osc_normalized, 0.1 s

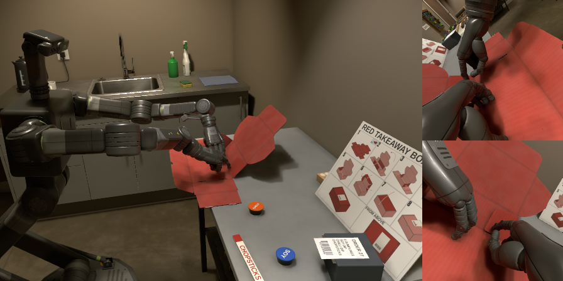R 634 -69 868, 14 16 -98, 99 0 14, 0, tips 33 78 94, 30 110 122, 5 40 64, -10 38 59, -22 37 54. L 637 52 867, 0 0 -100, -16 99 0, 67, tips 15 -6 125, 21 -88 125, 4 -88 125, -12 -89 122, -28 -91 109. Base. Camera 475 -1257 1530, 11 91 -40, 99 -14 -3

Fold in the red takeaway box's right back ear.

[-0.009, -0.055, 0.087, 0.029, 0.000, 0.045, 1.00, 0.000, 0.000, 0.000, -0.008, 0.006, -0.005, 0.000, 0.000, 0.000, 0.000, 0.000, 0.000, 0.000, 0.000, 0.000, 0.000, 0.000, 0.000, 0.000, 0.000, 0.000, -0.05, 0.000, -0.013, 0.000, 0.000, 0.009, 0.000, 0.000, 0.000, 0.000, 0.000, 0.000, 0.000, 0.000, 0.000, 0.000, 0.000, 0.000, 0.000]
